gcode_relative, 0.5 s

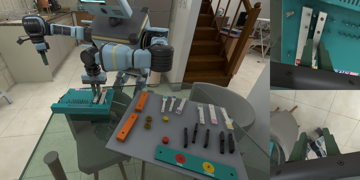R 419 -352 136, -1 0 -100, -47 -88 0, 32. L 467 59 52, 0 0 -100, 40 -92 0, 11. Base. Camera 940 481 479, -77 -33 -55, -41 91 2

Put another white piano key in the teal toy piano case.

T2 G91 G1 X-0.2 Y0.1 Z-8.8 A0.0 B0.0 C0.0 S7.4
